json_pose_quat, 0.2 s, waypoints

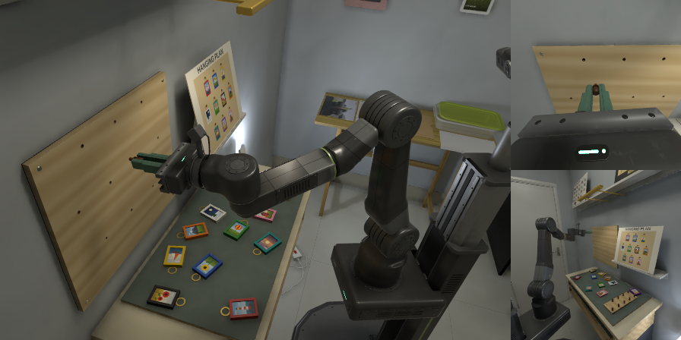R 736 90 498, 91 -40 -11, -39 -92 8, 11. Base. Camera 574 741 953, -10 -80 -59, -100 8 6
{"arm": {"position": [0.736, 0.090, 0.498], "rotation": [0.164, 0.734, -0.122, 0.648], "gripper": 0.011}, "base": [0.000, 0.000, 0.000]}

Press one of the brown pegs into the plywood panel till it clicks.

{"arm": {"position": [0.766, 0.105, 0.516], "rotation": [0.145, 0.704, -0.133, 0.683], "gripper": 0.000}}
